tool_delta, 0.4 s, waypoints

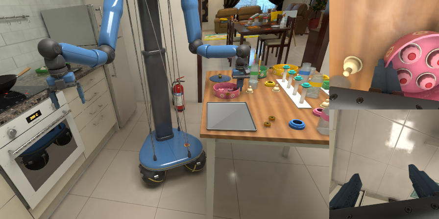R -436 319 718, 0 100 0, 96 0 29, 94. L 409 487 1070, 0 100 0, -98 0 18, 4. Base. Camera 519, -5 48 88, 99 10 0

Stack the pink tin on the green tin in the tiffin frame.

R500500500 L500478366509505500496 B500500500
